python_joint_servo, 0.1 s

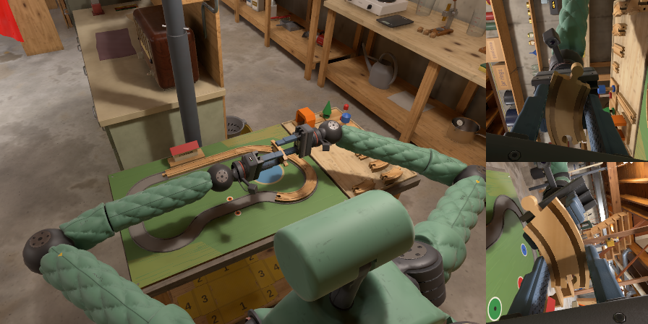R joints 59 71 -55 123 164 -42 16, 617 -190 226, 0 100 0, 2 0 100, 39. L joints 87 38 -88 126 137 -2 24, 581 -165 221, 1 -100 0, 30 0 -95, 40. Torso joints 446. Base. Camera -121 265 965, 67 -29 -68, -41 -91 -2
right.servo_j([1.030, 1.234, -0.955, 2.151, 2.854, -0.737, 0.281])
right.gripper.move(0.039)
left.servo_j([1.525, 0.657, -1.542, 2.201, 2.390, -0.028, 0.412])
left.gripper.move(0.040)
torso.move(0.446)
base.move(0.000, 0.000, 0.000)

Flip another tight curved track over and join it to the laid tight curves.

right.servo_j([1.030, 1.233, -0.955, 2.151, 2.854, -0.737, 0.282])
right.gripper.move(0.056)
left.servo_j([1.526, 0.657, -1.544, 2.201, 2.391, -0.028, 0.413])
left.gripper.move(0.025)
